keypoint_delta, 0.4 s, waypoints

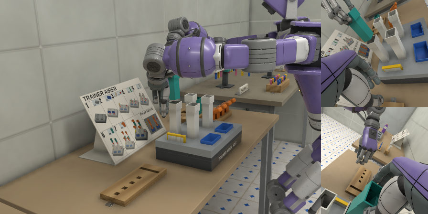R 38 231 1292, 4 99 -15, -54 -10 -84, 41, tips 15 19 124, 24 75 125, 7 75 125, -10 43 56. L -1 320 1073, 0 100 0, -3 0 -100, 20, tips 15 -29 124, 23 -64 126, 6 -64 125, -10 -40 66. Base. Camera 563, -1 27 96, 100 4 0

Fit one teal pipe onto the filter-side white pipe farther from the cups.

R501505500493498487509501511t502528492i498485497m499486496r500500500 L500500500500500495500500504t500500500m500499501r500500500 B500500500
